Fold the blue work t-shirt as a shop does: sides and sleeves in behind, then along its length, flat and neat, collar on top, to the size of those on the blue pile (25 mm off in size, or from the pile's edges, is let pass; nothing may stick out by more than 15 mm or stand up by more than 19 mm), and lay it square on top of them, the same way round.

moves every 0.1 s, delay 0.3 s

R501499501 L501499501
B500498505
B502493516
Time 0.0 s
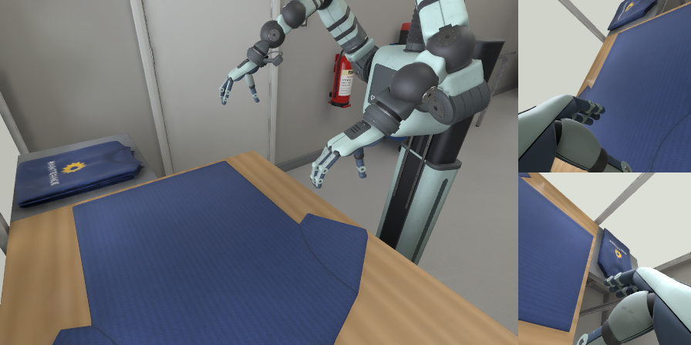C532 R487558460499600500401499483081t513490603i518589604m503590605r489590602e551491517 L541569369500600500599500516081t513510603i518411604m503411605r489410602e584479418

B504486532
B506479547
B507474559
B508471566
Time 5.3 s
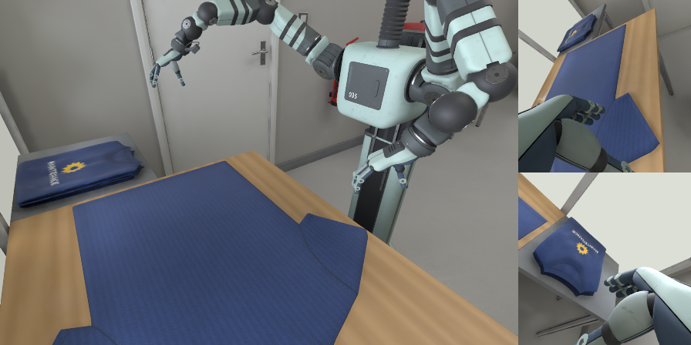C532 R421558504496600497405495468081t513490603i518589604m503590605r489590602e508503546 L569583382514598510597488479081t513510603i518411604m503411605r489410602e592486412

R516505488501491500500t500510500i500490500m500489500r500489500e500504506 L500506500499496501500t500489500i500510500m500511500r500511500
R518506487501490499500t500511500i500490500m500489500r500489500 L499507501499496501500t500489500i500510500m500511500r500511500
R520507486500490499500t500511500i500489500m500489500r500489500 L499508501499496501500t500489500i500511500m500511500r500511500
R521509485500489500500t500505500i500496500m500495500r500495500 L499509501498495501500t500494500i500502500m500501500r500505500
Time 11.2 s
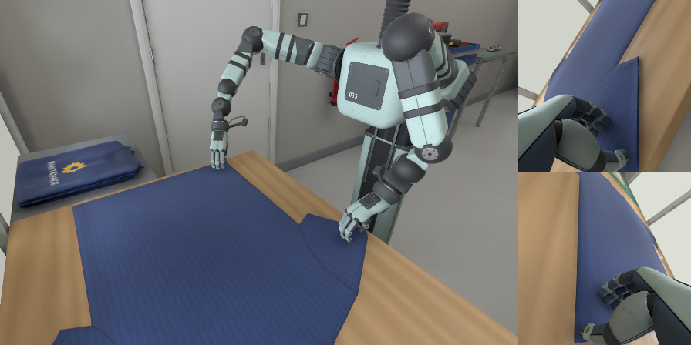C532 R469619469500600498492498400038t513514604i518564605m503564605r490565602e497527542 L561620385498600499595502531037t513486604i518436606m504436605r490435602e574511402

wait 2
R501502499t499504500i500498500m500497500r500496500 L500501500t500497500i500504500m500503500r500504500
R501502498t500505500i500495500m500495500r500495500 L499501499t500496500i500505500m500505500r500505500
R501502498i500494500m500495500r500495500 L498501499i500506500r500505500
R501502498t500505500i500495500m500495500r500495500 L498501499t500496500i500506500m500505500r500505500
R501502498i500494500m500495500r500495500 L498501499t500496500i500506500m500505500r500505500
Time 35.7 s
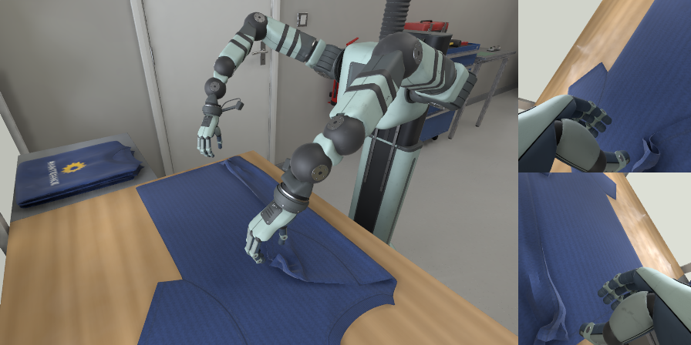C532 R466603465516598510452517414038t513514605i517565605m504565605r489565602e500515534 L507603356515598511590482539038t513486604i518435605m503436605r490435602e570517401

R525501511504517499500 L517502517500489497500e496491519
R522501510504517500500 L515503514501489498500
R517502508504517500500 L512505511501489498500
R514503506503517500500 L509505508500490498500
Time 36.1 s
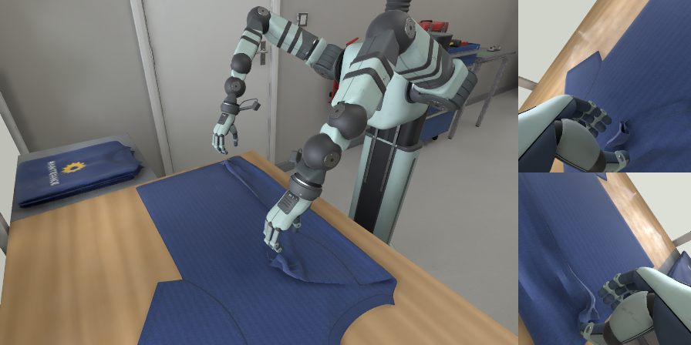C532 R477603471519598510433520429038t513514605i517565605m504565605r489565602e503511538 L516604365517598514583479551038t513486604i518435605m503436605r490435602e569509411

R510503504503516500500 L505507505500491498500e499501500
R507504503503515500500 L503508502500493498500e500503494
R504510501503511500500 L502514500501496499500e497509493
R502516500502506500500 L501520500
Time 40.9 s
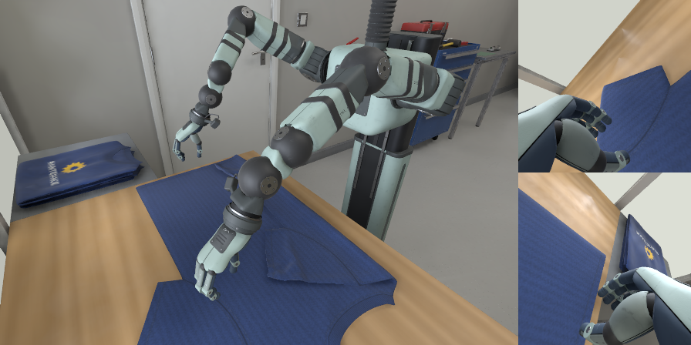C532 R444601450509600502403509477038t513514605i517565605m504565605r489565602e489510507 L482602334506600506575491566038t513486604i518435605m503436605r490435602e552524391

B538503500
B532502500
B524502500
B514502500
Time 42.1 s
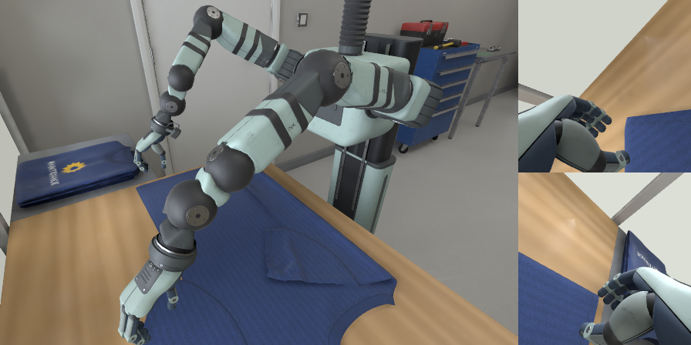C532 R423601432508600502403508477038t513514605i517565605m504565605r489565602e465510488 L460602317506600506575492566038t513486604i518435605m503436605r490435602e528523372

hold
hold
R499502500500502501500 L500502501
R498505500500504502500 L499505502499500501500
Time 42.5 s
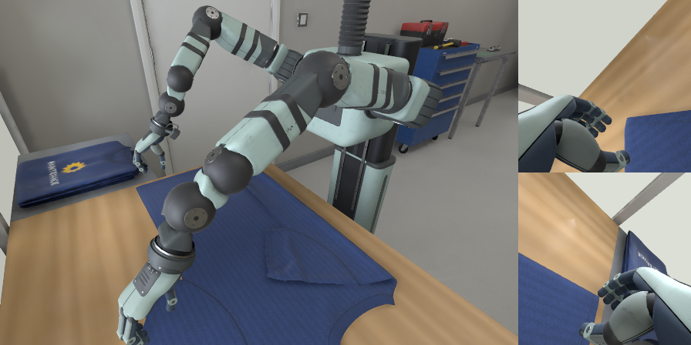C532 R422601432508600502403509477038t513514605i517565605m504565605r489565602e465510488 L460602317506600506575491566038t513486604i518435605m503436605r490435602e528523372

R496508500500506502500 L498508502498499502500
R495509500500507502500 L498509503498499502500
R495510500500508503500 L498510503498499502500
R495511499500508503500 L497510503498499502500
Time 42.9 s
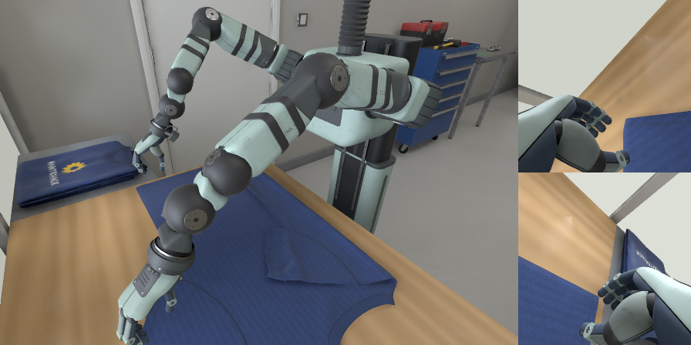C532 R421603432507600501402507481038t513514605i517565605m504565605r489565602e465511486 L460603317505600505575493566038t513486604i518435605m503436605r490435602e528524372

R494511499500509504500 L496511503498499502500
R494511500500509504500 L496511503498499503500
R494510500499508503500 L497510503498499503500
R495509500499507503500 L498509503498499502500
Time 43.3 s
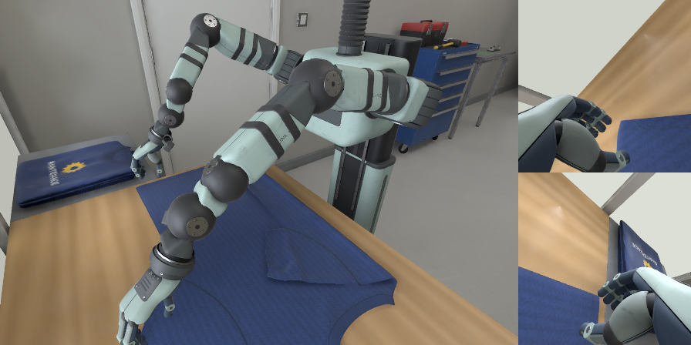C532 R418608431503600501400503493038t513514605i517565605m504565605r489565602e464514481 L458608318502600502574497567038t513486604i518435605m503436605r490435602e526526373

R496508500500506503500 L498507503498500501500
R497506500500505502500 L498506502498500501500
R499503500 L500503501
hold
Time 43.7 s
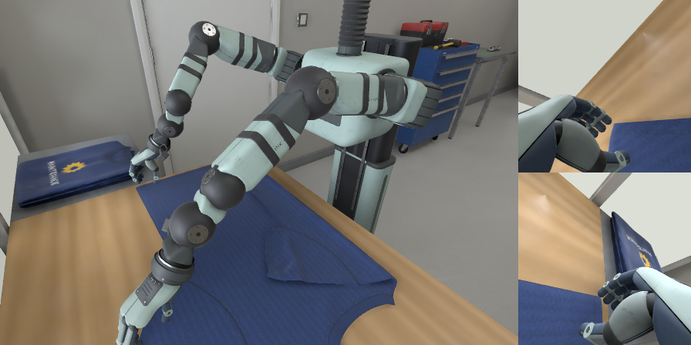C532 R415612431498600500400498505038t513514605i517565605m504565605r489565602e463519476 L456613319499600499573501569038t513486604i518435605m503436605r490435602e525529374

hold
hold
R501501501 L501501501
R501504501 L501504501
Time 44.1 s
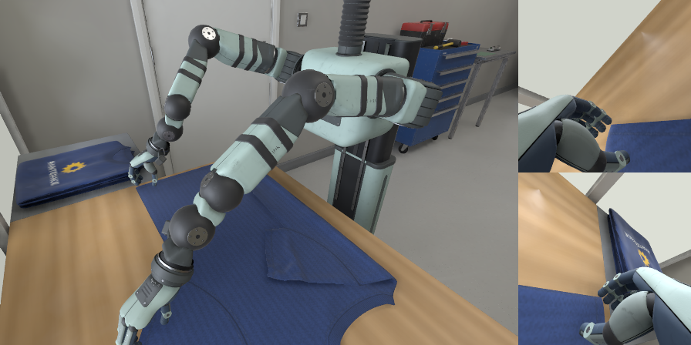C532 R414614431497600500400497508038t513514605i517565605m504565605r489565602e463521473 L455614319499600498573502569038t513486604i518435605m503436605r490435602e524531375

R501507501 L502506501
R502508500 L502508500
R502508501 L501509500
R502509501 L501509501
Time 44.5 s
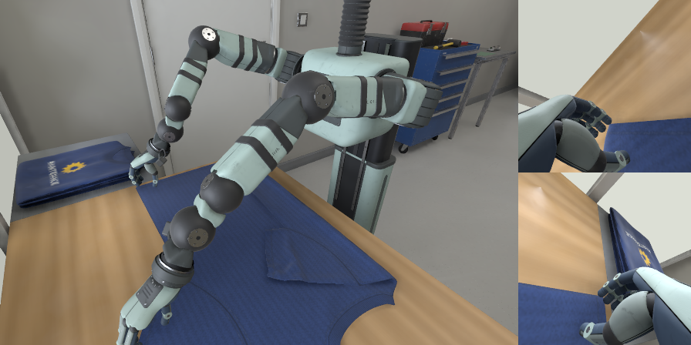C532 R415615431497600500400497508038t513514605i517565605m504565605r489565602e463521473 L455616319499600498573502569038t513486604i518435605m503436605r490435602e524532375

R502507501 L501506501
R501504501 L501504501
R501503501 L502502501
hold
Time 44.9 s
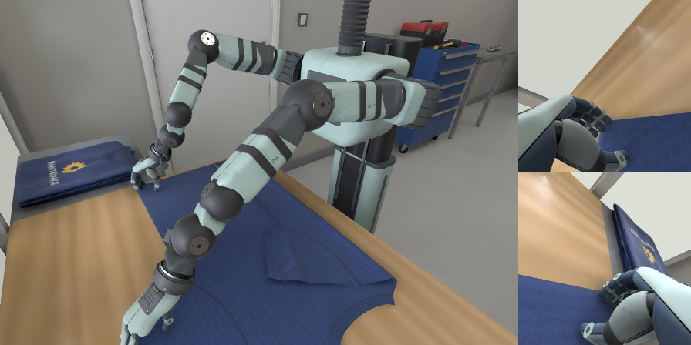C532 R415619431497600500400497508038t513514605i517565605m504565605r489565602e463524472 L455620319499600498573502569038t513486604i518435605m503436605r490435602e524535374

hold
hold
hold
hold
Rt501500500 L500499500
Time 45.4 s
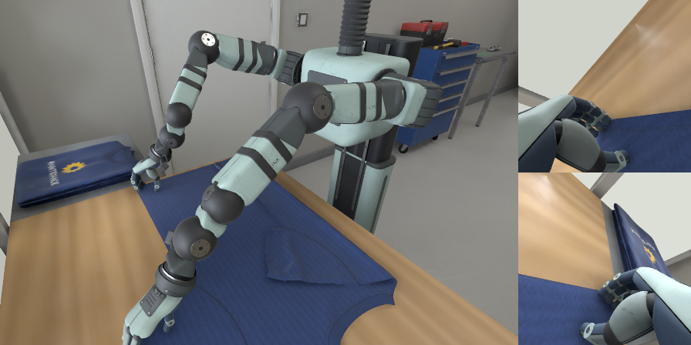C532 R415619431497600500400498508038t512514605i517565605m503565605r489565602e463525472 L455621319498600498573502569038t513486604i518435605m503436605r490435602e524536374

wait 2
L500499501
hold
Rt501501500
hold
L501501501
L501502501
hold
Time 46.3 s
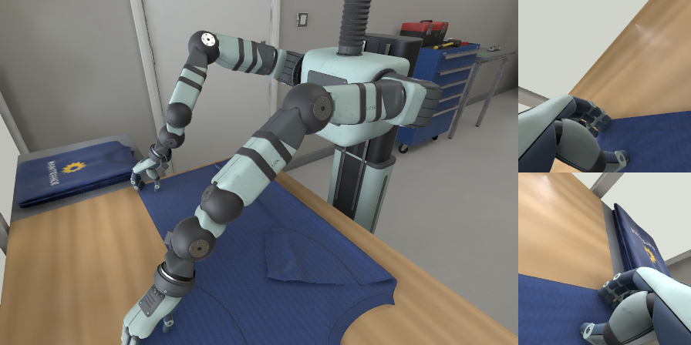C532 R415619431498600500400498508038t512514604i517565605m503565605r489565602e463525472 L455620319499600498573502569038t513486604i518435605m503436605r490435602e524536374

hold
R502503501t500503500i500497500m500496500r500497500 L502501501t500497500i500503500m500503500r500503500
R503503501t500505500i500496500m500495500r500495500 L502501502t500495500i500504500m500505500r500505500
R504502500i500496500m500495500r500495500 L503501503i500504500m500505500
R504502500t500504500i500496500m500495500r500495500 Lt500496500i500504500m500505500r500505500
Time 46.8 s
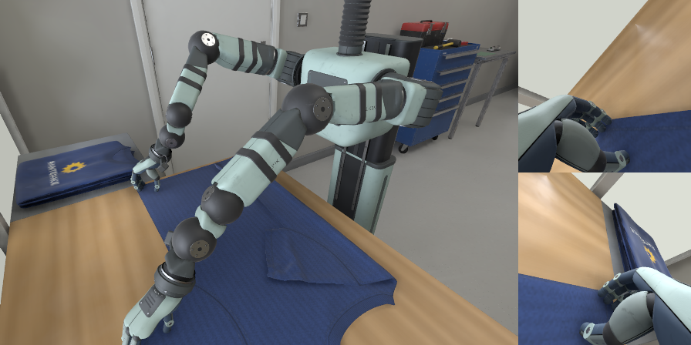C532 R415619431497600500400497508038t512514604i517565605m503565605r489565602e463525472 L455621319498600498573502569038t512486604i518435605m503436605r490435602e524537374

R503503501t500504500i500496500m500495500r500495500 L503501502t500496500i500504500m500505500r500505500
R504502501i500496500m500495500r500495500 L503501502i500504500m500505500r500505500
R504502501t500503500i500496500m500495500r500495500 L503501503t500496500i500504500m500505500r500505500
R504502501t500503500i500496500m500495500r500495500 L503501503i500504500m500505500r500505500
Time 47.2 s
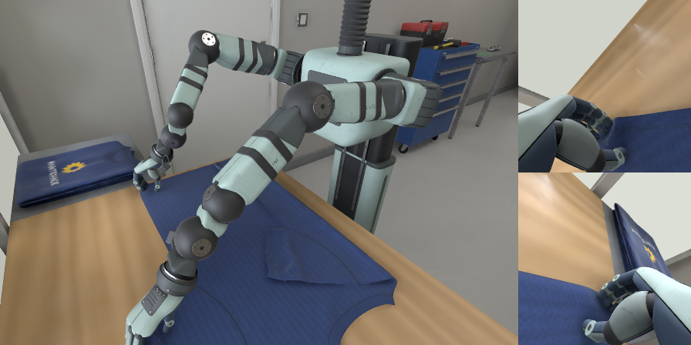C532 R416619431497600500400497508028t512518604i517560605m504559605r489559602e463524472 L456621319498600498573502569029t512483604i518440605m503442605r490441602e524536374

R504502501t500503500i500496500m500495500r500495500 L503501503t500497500i500504500m500505500r500505500
R504502500t500503501i500496501m500495500r500495500 L503501502t500497500i500504500m500505500r500505500
R504502500501500499500t500503501i500496501m500495500r500495500 L503501502501500500500t500497500i500504500m500505500r500505500
Rt500503500i500495500m500495500r500495500 L503501502t500497500i500504500m500506499r500505500
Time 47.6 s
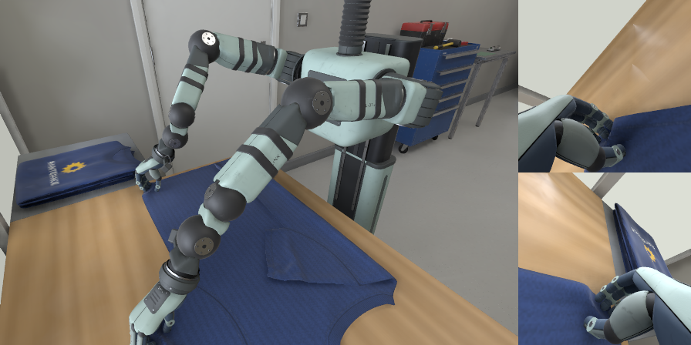C532 R417619431497600500400497508018t513523604i517555605m504553605r489552602e463524472 L457621320498600498573503568019t512478604i518445605m503448605r490447602e523534375

Rt500504500i500493499m500495500r500495500 L503501502t500497500i500504500m500506499r500505500
R502502501t500505500i500493499m500495500r500495500 Lt500497500i500504500m500505500r500505500
Ri500494500m500495500r500494500 Lt500497500i500505500m500505500r500505500
Rt500505500i500495500m500495500r500494500 Lt500496500i500505500m500505500r500505500
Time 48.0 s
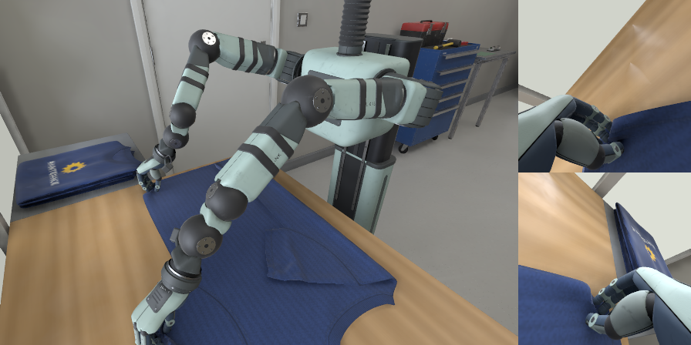C532 R418619431498600500400498508009t512527604i517550606m504547605r489546602e463524472 L457621321498600499573502568010t512475604i518450605m503454605r490453602e523533375

Rt500506500i500495499m500495500 Lt500496500i500505500m500505500r500505500
Rt500506500i500494499 Lt500495501i500505500
Rt500507500 Lt500494500i500505499
Rt500508499 Lt500493499i500505498
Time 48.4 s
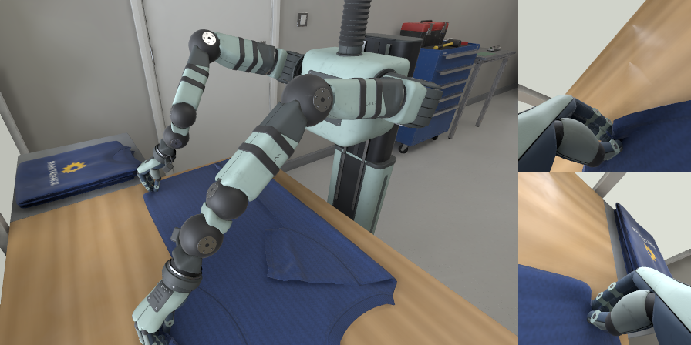C532 R418619431498600500400498508000t512530605i517543606m504541606r489540603e463524471 L457621321498600499573502568002t512472604i518455605m503459606r489459602e523533375

Rt501508498 Lt501490497i499505498m501504498
R501503502500500500500t502518493i499492497m500495497 Lt502478492i498511496m501507496
Rt504529486i498486493m501492495 Lt504466484i498517492m502511494
Rt506536479i497481489m502489493 Lt505463480i498519489m502512492
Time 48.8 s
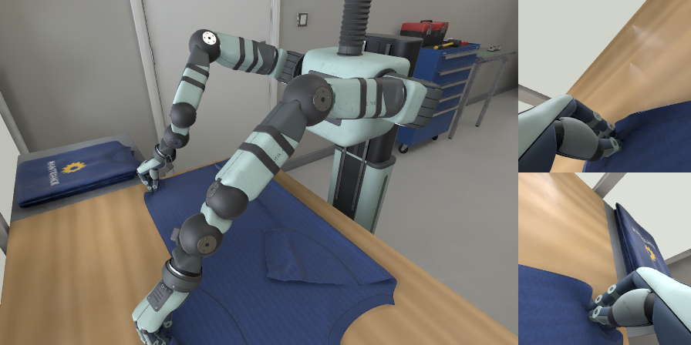C532 R418619431498600500400498508000t512533606i518539605m503539606r489538602e463524471 L457621321498600499573502568000t512471606i518460605m503460606r489462602e523533375

Rt506534480i497482490m502490494 Li499520489m502511493
R500502501t506530482
Rt506528483
hold
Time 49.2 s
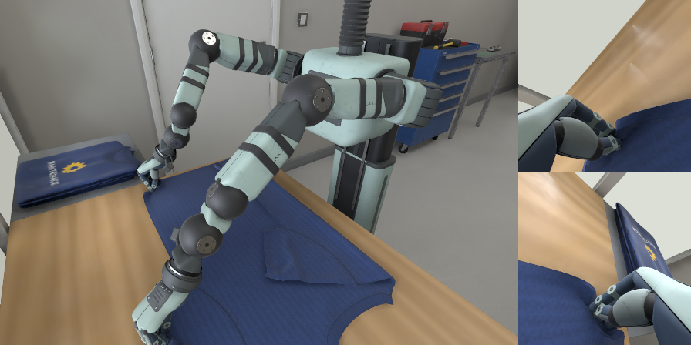C532 R419619431498600500400498508000t511540604i518537604m503538605r489538602e463524472 L457621321498600499573502568000t513469605i518459605m503462605r489462602e523533375

R501501501 L501501501
R501499501 L502498501
R502496501 L502495502500500499500
R503493502500500499500 L502493502
R503491502 L503490501
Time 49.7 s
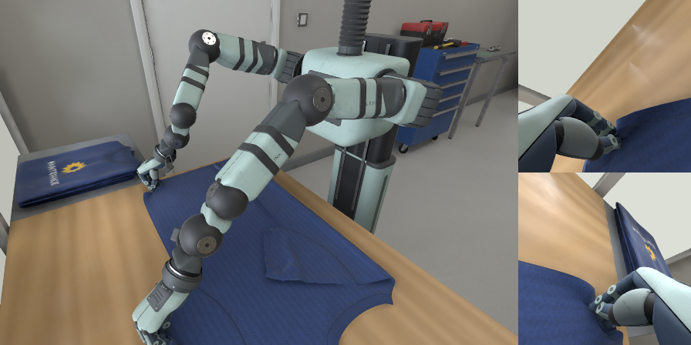C532 R418619431498600500400498508000t511542603i518538604m504538605r489538602e463524472 L458621321498600499573502568000t513469605i518458605m504461606r489462602e523533375

R503490502 L504489502501500500500
R503491502 L503490502
R502493501500500499500 L503492501
R501495501 L502495501500500499500
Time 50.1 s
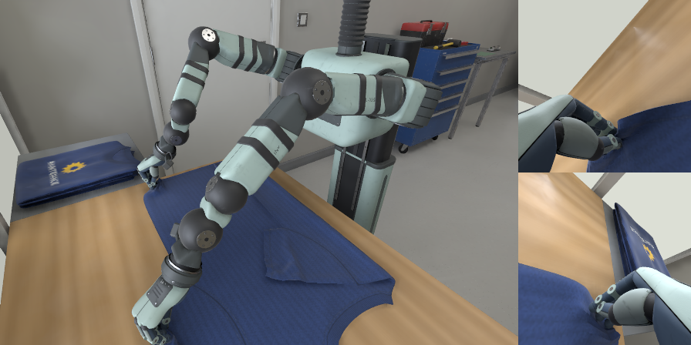C532 R419617431499600500400499508000t512543603i518538604m503538605r489538602e463522473 L458618322499600499573501568000t513469605i518458605m504461606r489462602e524530376

R501496501
Rt500494501i500503501m500504500r500503500 L501498500
Ri501504501r500504500
Rt499494501i501503501m499504501
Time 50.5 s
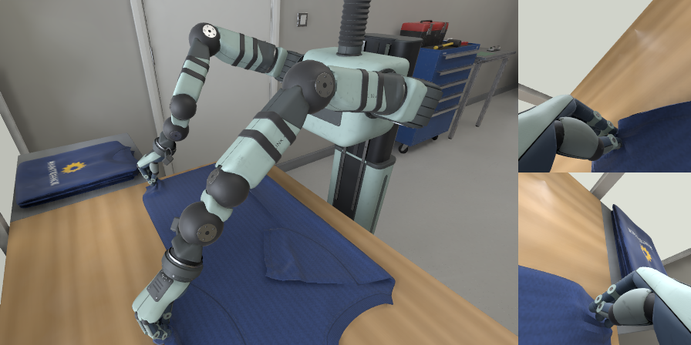C532 R420614432500600500400500508000t512543603i518538604m503538605r489538602e464520474 L459615322500600500573500568000t513469605i518458605m504461606r489462602e524527377

Rt499500499i501498500m499502501
Rt499499499i501498499
R500500500500500501500t499494501i501502501m499506502r500505501
R499499500500500502500t498481502i501515503m498518503r500516501
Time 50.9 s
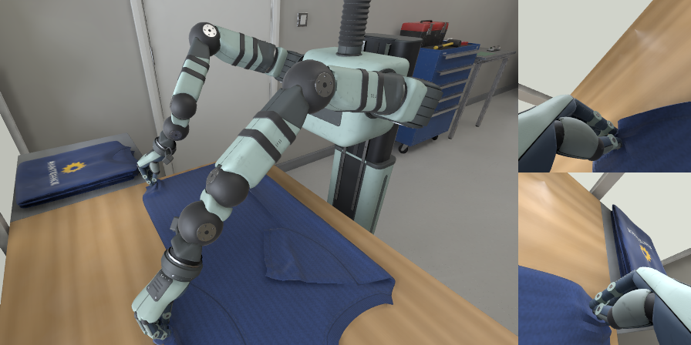C532 R420614432500600500400500508000t512541602i519542606m503539604r489542602e464519474 L459615322500600500573500568000t513469605i518458605m504461606r489462602e524527377

R497498500500500503500t498472502i501526503m499526503r499525501
R497498500500500504500t499473501i500525501m500519500r501518499
R497499500500500504500t501484500i500517499m501512499
R498499500500500503500i498508498m501507499r501505499
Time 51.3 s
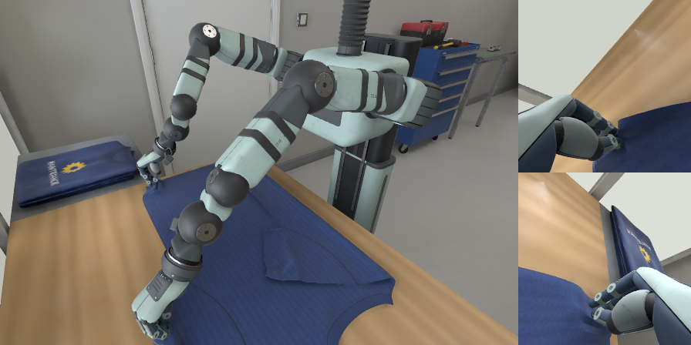C532 R419614432498600500400498508004t511531603i521547607m502550607r489552603e464520474 L459615322500600500573500568000t513469605i518458605m504461606r489462602e524527377

R499499500500500502500i498504498
hold
Rt501500500i499500499
Rm501500499
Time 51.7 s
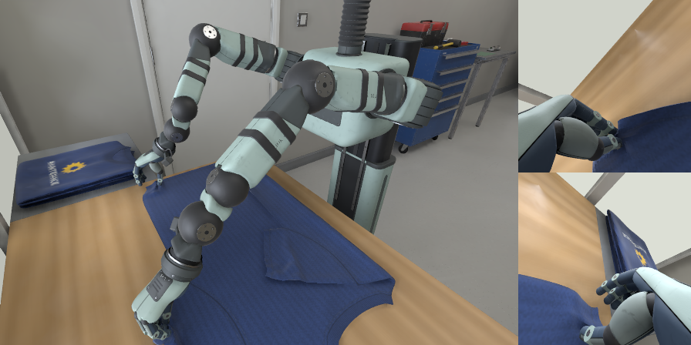C532 R417614431493600500401493508044t511511604i520567607m502567606r490567602e464520473 L459615322500600500573500568000t513469605i518458605m504461606r489462602e524527377

hold
Rt501501501
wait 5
R502500500t500502500i499497500m500497500r500497500
R503501500t500504500m500499500
R504504500t501515498i499491499m500496500
R505506500t500501500i500499500m500498500
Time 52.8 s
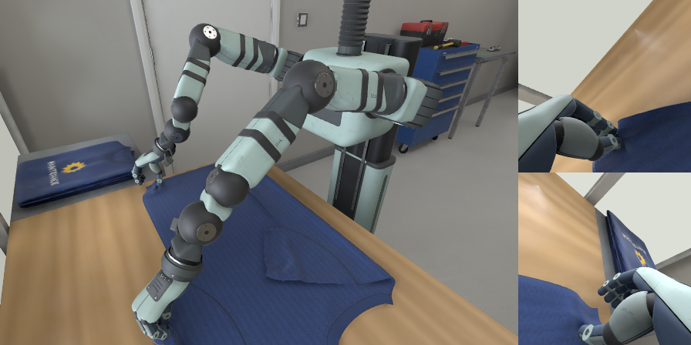C532 R417614431493600500401493508044t512511605i518568606m503568605r490568602e464520472 L459615322500600500573500568000t513469605i518458605m504461606r489462602e524527377

R505507501500500499500t500498500
R503507501
R502508501
R501507500
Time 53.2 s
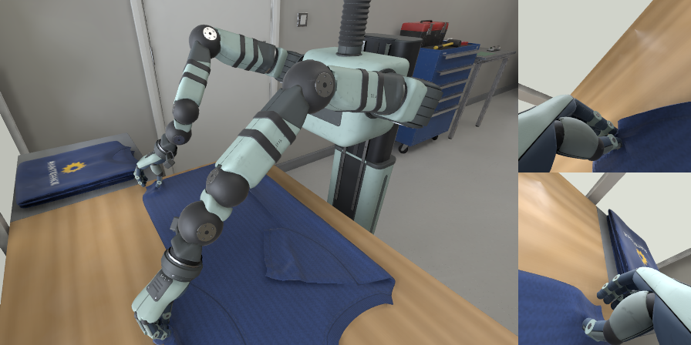C532 R418615431493600500401493508030t513520604i517561605m504564605r490566602e464521472 L459615322500600500573500568000t513469605i518458605m504461606r489462602e524527377

R501505500
R501504501
hold
hold
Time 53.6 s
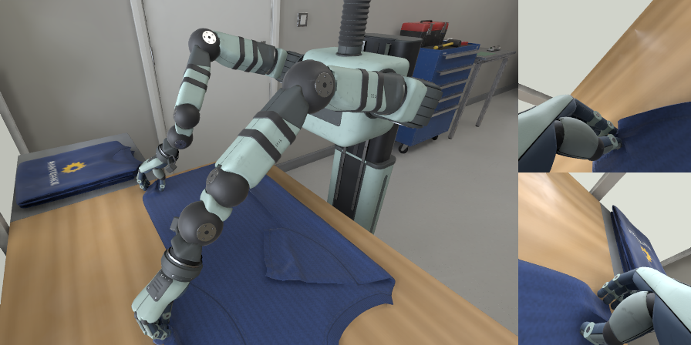C532 R419619431494600500401494508037t512515604i517564606m504564605r490565602e464523471 L459615322500600500573500568000t513469605i518458605m504461606r489462602e524527377

Rt501499500
Rt501501500i500497499m500499500r500498500
R502503501t501505500i500494499m500495500r500495500
Rt501504500r500495500
R502503501t501504500i500496500m500495500r500495500
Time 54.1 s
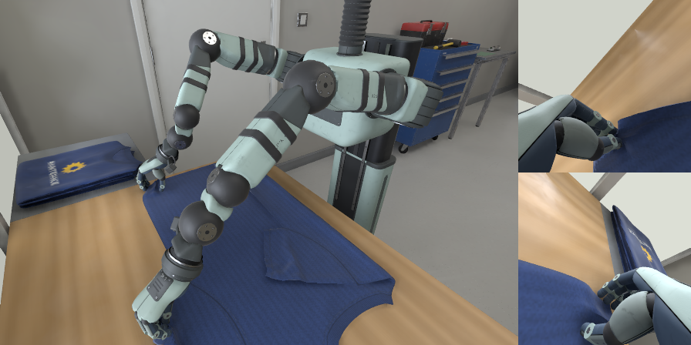C532 R419619431494600500401494508037t512514604i517564606m504564605r490565602e464524471 L459615322500600500573500568000t513469605i518458605m504461606r489462602e524527376

Rt501504500i500497500m500495500r500494500
R502503501i500497500m500495500r500494500
Rt501504500i500497500m500495500r500494500
R502503501t501504500i500497500m500495500r500494500
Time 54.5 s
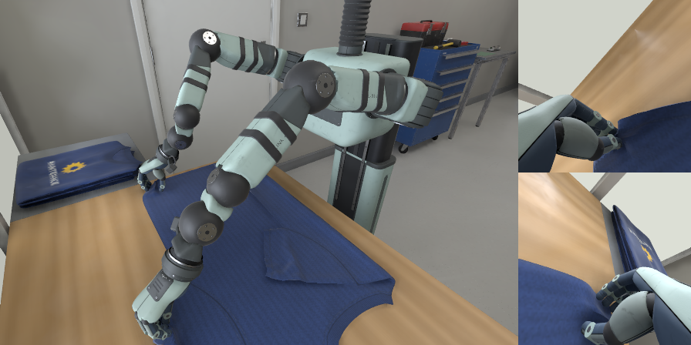C532 R419619431494600500400494508030t512516604i517559605m504559605r490560602e464523471 L459615322500600500573500568000t513469605i518458605m504461606r489462602e524527376

R502503501500500500500t501504500i500497500m500495500r500494500
Rt501505500i500497500m500495500r500494500
Rt501505500i500497500m500495500r500494500
R502503501t501505500i500497500m500495500r500494500
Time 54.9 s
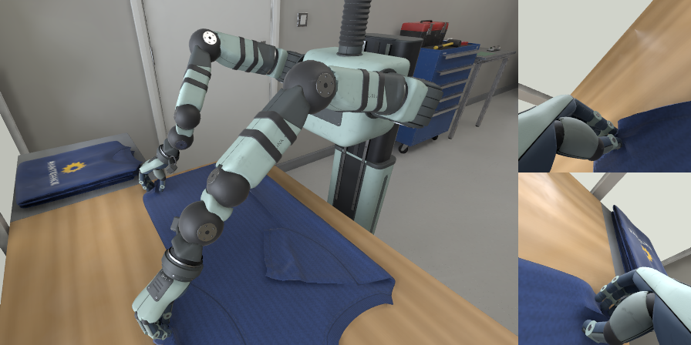C532 R420619431494600500401494508024t512518604i517555605m504553605r490553603e464523471 L459615322500600500573500568000t513469605i518458605m504461606r489462602e524527376

Rt501505500i500497500m500495500r500494499
Rt501506500i500497500m500495500r500494499
Rt501506500i500496500m500495500r500494500
Rt501506500m500495500r500496500
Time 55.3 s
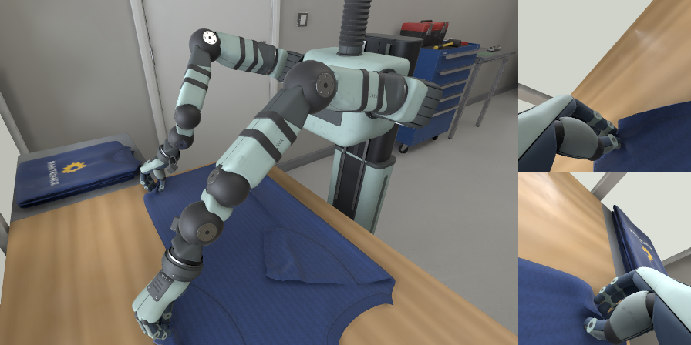C532 R420619431494600500400494508016t512521604i517552605m504547605r490546603e464523471 L459615322500600500573500568000t513469605i518458605m504461606r489462602e524527376

Rt501506500i500496501m500494500
Rt501507500i500496501
Rt501502500i500495500
Ri500492498m500498499
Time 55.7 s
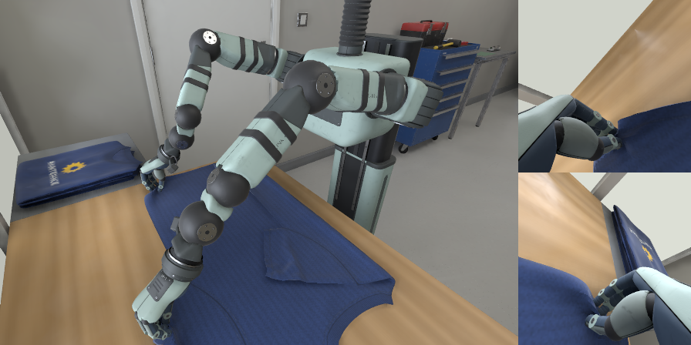C532 R420619431494600500400494508007t512525605i517548605m504542606r490539602e464523471 L459615322500600500573500568000t513469605i518458605m504461606r489462602e524527376

R501504502t501511497m500496498
Rt503524491i499488495m501493496
Rt505535484i498484492m501490494
Rt506537481i498482490m501489493
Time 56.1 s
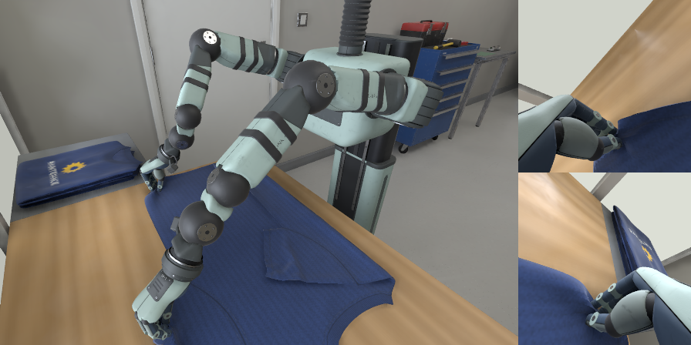C532 R420619431494600500400494508002t512526605i517543606m503539606r490538602e464523471 L459615322500600500573500568000t513469605i518458605m504461606r489462602e524527376

hold
hold
hold
hold
R500497502500500497500
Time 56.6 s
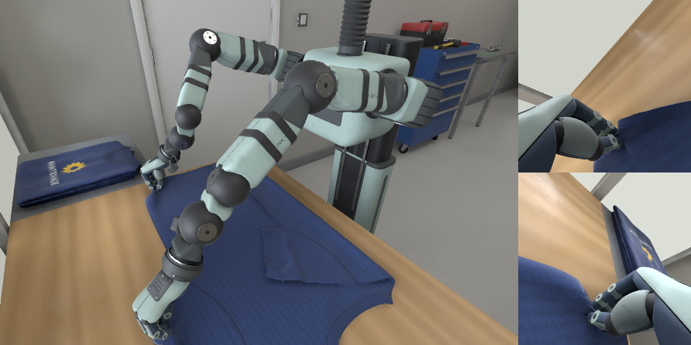C532 R420619431494600500401494508000t512529605i518541605m504540606r490538602e464523471 L459615322500600500573500568000t513469605i518458605m504461606r489462602e524527376

R500491502500500494500
R500490502 L501494502
R501492501 L502488502500500501500
R502495501499499501500 L503485502
R502495501 L504486502500501501500
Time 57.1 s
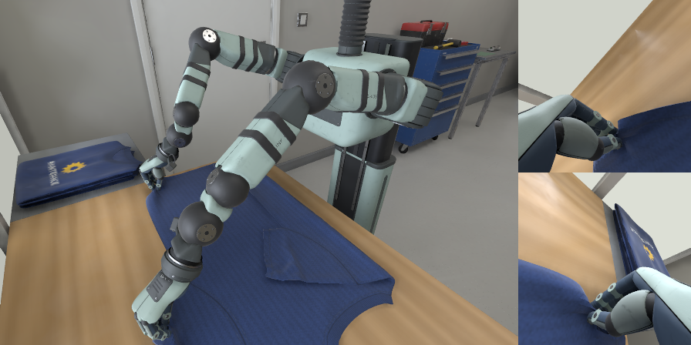C532 R420618431499600500400499508000t512529605i518541605m504541607r490538602e464522472 L459615322500600500573500568000t513469605i518458605m504461606r489462602e524527376

R502495501 L504485503499501501500
R502495501499499501500 L506484504499501501500
R503495502499498501500e498500505 L507482505
R504495503e498500505 L509482505500501501500
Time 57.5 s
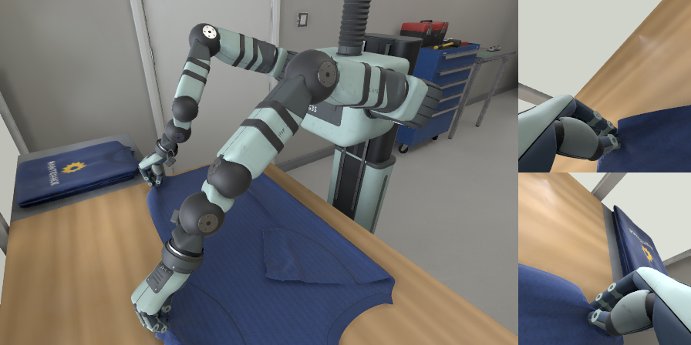C532 R420615431499600499400499507000t512529605i518541605m504541607r490538602e464520474 L459610322499600500573501568000t513469605i518458605m504461606r489462602e525523378

R504495503500499501500 L511482507499501501500
R505494502499498502500 L513482508499501501500
R506494503i498481490 L514481510499501501500
R506494504499499501500 L517481511500501501500
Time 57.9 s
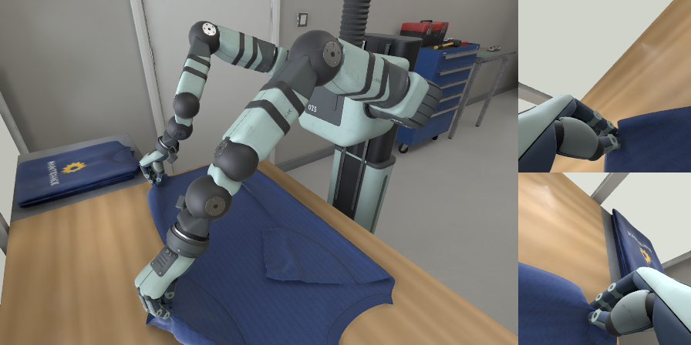C532 R421613432498600498400498505000t512529605i518541605m504541607r490538602e463519476 L462603324498600499574503567000t513469605i518458605m504461606r489462602e527515380

R507495504499498501500 L519482513500501501500e512478507
R508495504 L522483514499502501500e514477507
R508494505500498502500 L525484516499502501500e514478510
R509494505499498502500 L527486518499501502500e517477509
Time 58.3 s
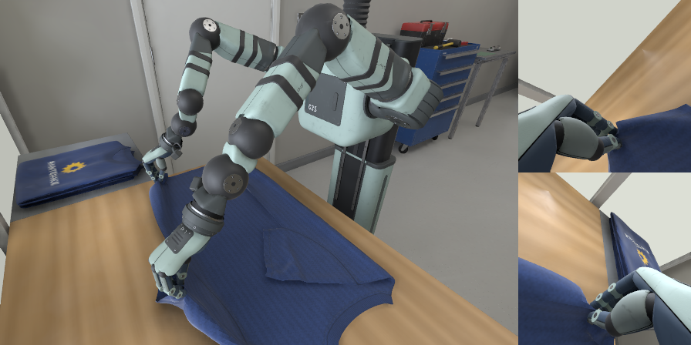C532 R423611433496600497400496503000t512529605i518541605m504541607r490538602e464516478 L468595328496600497575505566000t513469605i518458605m504461606r489462602e530506385

R510496506499498502500 L530488520499501502500e521477506
R511496506499498502500 L532490521499502501500
R512497507499498501500 L534493523499502501500
R512498507499498501500 L533496522
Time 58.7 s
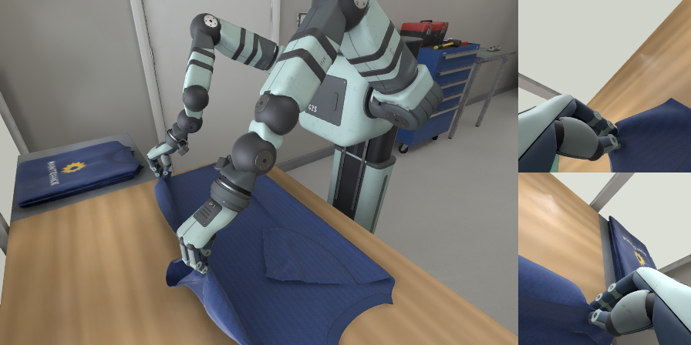C532 R426609435494600496400494500000t512529605i518541605m504541607r490538602e464514481 L478588335494600496576508564000t513469605i518458605m504461606r489462602e537494390

R508499505 L521498514500501501500
L507499505
L501500500
hold
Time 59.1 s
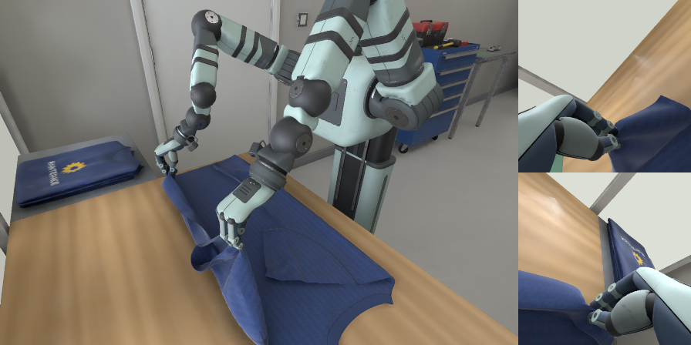C532 R431608437492599494400491497000t512529605i518541605m504541607r490538602e464512483 L492585344492599494578510562000t513469605i518458605m504461606r489462602e546486395

R501499500
hold
hold
L502499500
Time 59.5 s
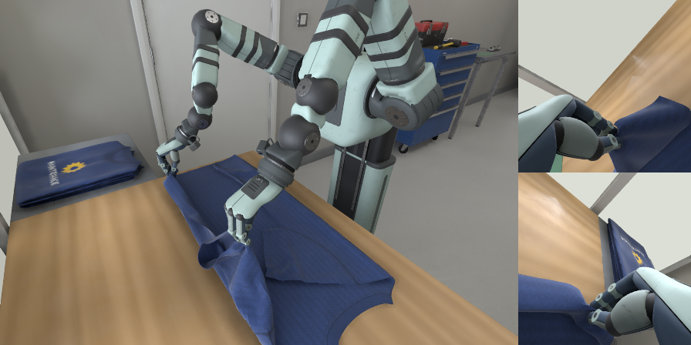C532 R431608438492599494400491497000t512529605i518541605m504541607r490538602e464512483 L493585345491599494578510562000t513468605i518458605m504461606r489462602e547485396

hold
hold
hold
hold
